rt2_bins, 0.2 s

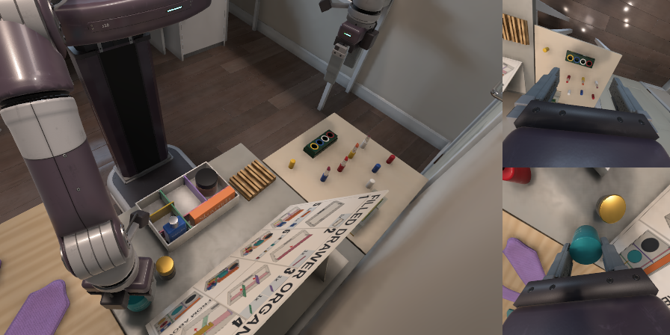R 570 -317 56, 0 0 -100, 67 75 0, 53. L 486 339 247, 0 1 -100, -13 99 1, 94. Base. Camera 776 -300 645, -39 48 -79, 67 74 12

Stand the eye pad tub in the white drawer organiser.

0 128 128 150 128 128 128 139 128 128 128 128 128 128 0 128 128 128
